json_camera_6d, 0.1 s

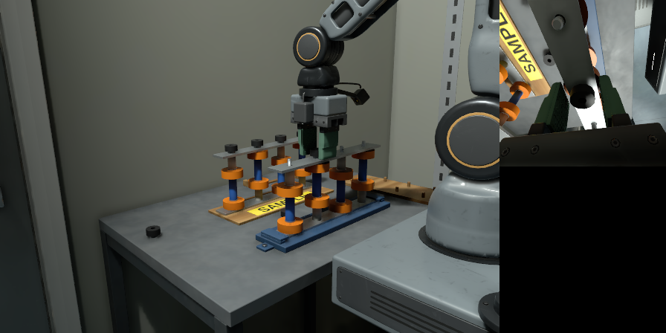R 129 -31 776, 3 97 25, 60 18 -78, 40. Base. Camera 1182, -3 -97 -25
{"arm": {"position": [0.129, -0.031, 0.776], "rotation": [0.802, -0.173, 0.572, 0.597, 0.181, -0.781], "gripper": 0.040}, "base": [0.000, 0.000, 0.000]}

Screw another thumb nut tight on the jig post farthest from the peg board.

{"arm": {"position": [0.129, -0.040, 0.774], "rotation": [0.801, -0.174, 0.572, 0.597, 0.182, -0.781], "gripper": 0.040}, "base": [0.000, 0.000, 0.000]}
